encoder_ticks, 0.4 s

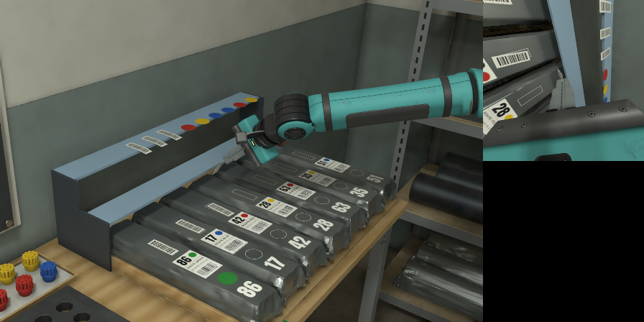R joints -12 9 94 -36 39 140, 887 95 181, 71 -22 -67, 64 -21 74, 0. Camera 509 1312 782, 25 -87 -43, -95 -30 5
1910,2150,3119,1643,2489,3645,0

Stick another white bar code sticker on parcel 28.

1933,2112,3219,1634,2438,3657,0
